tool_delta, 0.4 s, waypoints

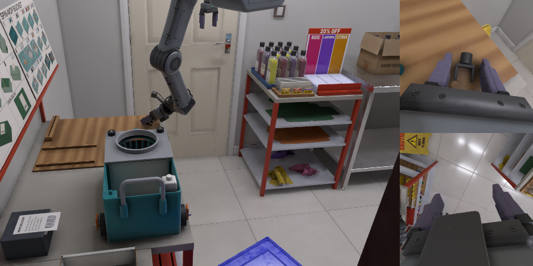R 64 407 2039, 0 100 0, 70 0 72, 94. L -230 768 1532, -72 60 34, 45 4 89, 52. Base. Camera 795, 2 48 88, 100 -4 0

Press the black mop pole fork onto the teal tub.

R500500500 L500500500500500500469 B500500500
